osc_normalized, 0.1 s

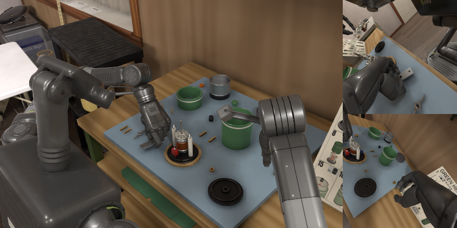R 449 -279 185, 0 1 -100, 88 47 0, 14, tips 15 32 124, 24 61 126, 6 61 125, -10 40 66, -21 39 59. L 403 96 29, 0 0 -100, 24 97 0, 9, tips 18 -30 107, 18 -63 108, 6 -45 63, -11 -43 56, -22 -42 51. Base. Camera -84 -587 745, 52 62 -59, 74 -67 -6

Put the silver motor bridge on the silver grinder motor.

[0.000, 0.000, 0.000, 0.000, 0.000, 0.000, 0.70, 0.000, 0.000, 0.000, 0.000, 0.000, 0.000, 0.000, 0.000, 0.000, 0.000, 0.000, 0.000, 0.000, 0.000, 0.000, -0.002, -0.002, 0.086, 0.001, 0.000, 0.013, 1.00, 0.000, 0.000, 0.000, 0.000, 0.000, 0.000, 0.000, 0.000, 0.000, 0.000, 0.000, 0.000, 0.000, 0.000, 0.000, 0.000, 0.000, 0.000]
